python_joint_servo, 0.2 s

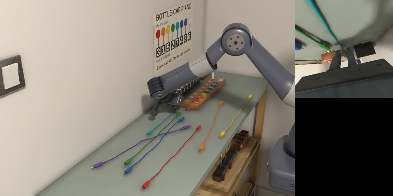R joints -15 55 66 -49 81 -57, 600 -27 845, 1 -77 -64, 100 1 0, 20. Torso joints 398. Base. Camera 30 1211 1467, 46 -80 -40, -87 -49 -2
arm.servo_j([-0.262, 0.961, 1.144, -0.855, 1.406, -1.003])
arm.gripper.move(0.020)
torso.move(0.398)
base.move(0.000, 0.000, 0.000)

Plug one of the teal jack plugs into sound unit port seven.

arm.servo_j([-0.253, 0.970, 1.149, -0.861, 1.391, -0.997])
